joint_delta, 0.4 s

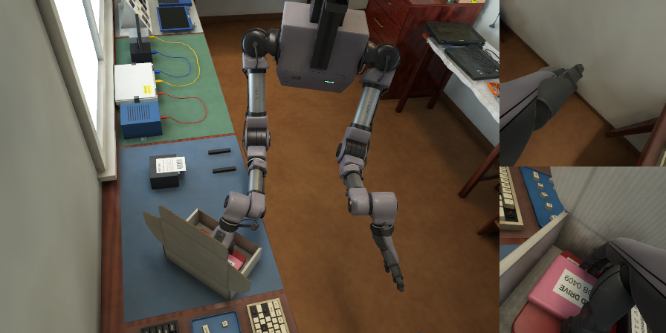R joints 27 -8 65 -24 -59 36, 640 -234 802, 3 6 -100, 89 -45 0, 76, tips 15 3 124, 25 94 126, 5 95 125, -15 94 122, -37 88 109. L joints 37 -9 75 -19 -79 99, 701 216 959, 53 -46 -71, -20 -88 42, 29, tips 55 -104 74, 30 -143 97, 5 -153 102, -20 -145 97, -43 -119 90. Torso joints 461. Base. Camera 1244 -160 1989, -66 -2 -75, -11 99 7

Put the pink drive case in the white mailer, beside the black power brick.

R500500496499505503487t500499500i500501500m500501500r500501500l500500500 Li500501501m500500499r500500500l500497495 B500500500
